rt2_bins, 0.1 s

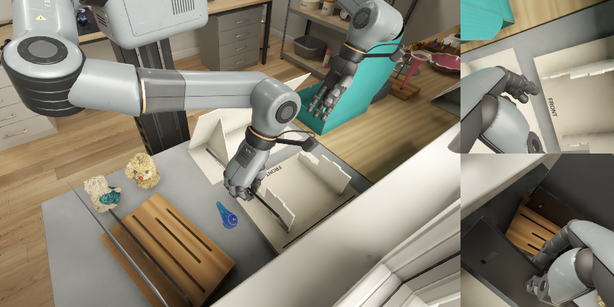R 549 -90 192, 1 23 -97, -5 -97 -23, 0, tips 16 40 123, 24 55 124, 6 56 125, -14 58 120. L 525 206 266, 9 -80 -60, 31 -55 78, 96, tips 17 13 122, 29 -106 123, 6 -107 125, -18 -107 121. Base. Camera 755 -336 665, -51 45 -73, 66 75 0

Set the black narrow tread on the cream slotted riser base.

0 129 146 129 142 126 126 255 128 128 128 128 128 128 128 128 128 128 128 128 125 125 125 130 124 120 0 128 128 128 128 128 128 128 128 128 128 128 128 128 128 128
